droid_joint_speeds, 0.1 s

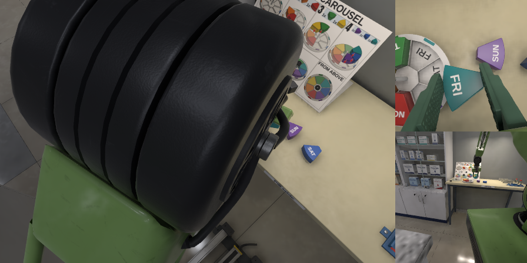R joints 0 40 110 -77 9 78, 926 -37 882, 48 -15 -87, -9 -99 12, 47. Torso joints 580. Base. Camera 469 -68 1596, 36 26 -90, 53 -84 -3

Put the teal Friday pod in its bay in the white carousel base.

[-0.06, 0.02, -0.06, 0.31, 0.20, -0.10, 0.61, 0.000, 0.000, 0.000, 0.00]
